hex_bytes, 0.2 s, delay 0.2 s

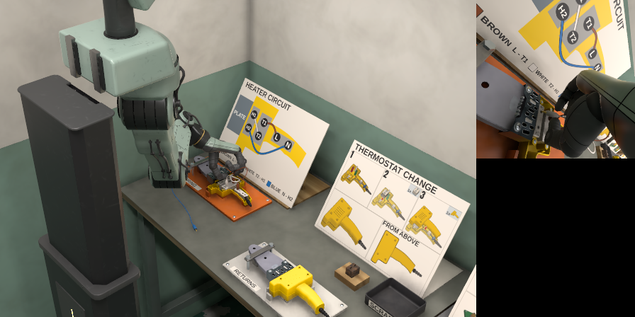R -27 1334 1913, 25 91 -33, 91 -10 40, 6, tips 22 38 129, 24 75 131, 8 53 90, -14 49 80. Camera 1396, 0 55 84, 100 1 0

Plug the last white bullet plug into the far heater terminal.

800800800800800800FEB80080E8018007DD801800800800800800800
